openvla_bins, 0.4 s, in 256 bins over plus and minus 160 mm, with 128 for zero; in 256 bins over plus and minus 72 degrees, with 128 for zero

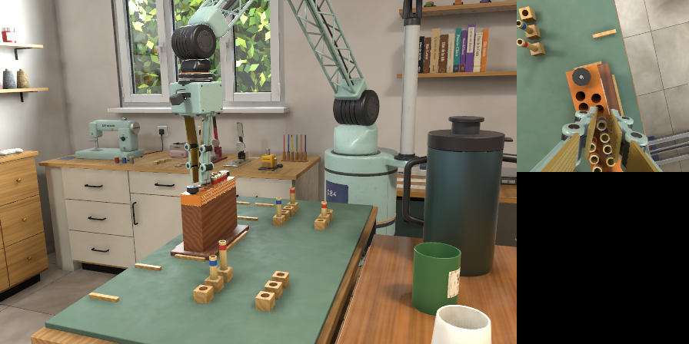R -155 6 1198, 2 98 20, -74 -12 66, 21. Base. Camera 453, -3 -98 -20

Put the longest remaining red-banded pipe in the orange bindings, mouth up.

128 118 125 128 128 128 42 128 128 128
